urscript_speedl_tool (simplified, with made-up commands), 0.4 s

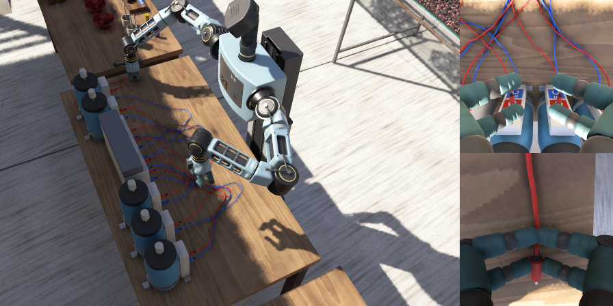R -410 1623 1666, 0 100 0, -25 0 97, 0, tips 19 -5 107, 19 6 108, -19 11 107, -19 -11 107. L -43 1383 913, 0 100 0, 45 0 -89, 26, tips 19 21 109, 19 -21 109, -19 -21 109, -19 21 109. Base. Camera 1626, 4 80 60, 100 -5 0

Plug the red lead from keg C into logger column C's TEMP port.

right: speedl(in_tool([-0.018, -0.126, -0.149, -0.01, -0.01, 0.81]), a=5)
right: rq_move(255)
right: set_thumb([0.000, 0.000, 0.000])
right: set_index([0.000, 0.000, 0.000])
right: set_middle([0.000, 0.000, 0.000])
right: set_ring([0.000, 0.000, 0.000])
left: speedl(in_tool([0.001, 0.000, 0.000, 0.00, 0.00, 0.00]), a=5)
left: rq_move(196)
left: set_thumb([0.000, 0.000, 0.000])
left: set_index([0.000, 0.000, 0.000])
left: set_middle([0.000, 0.000, 0.000])
left: set_ring([0.000, 0.000, 0.000])
set_base([0.000, 0.000, 0.000])
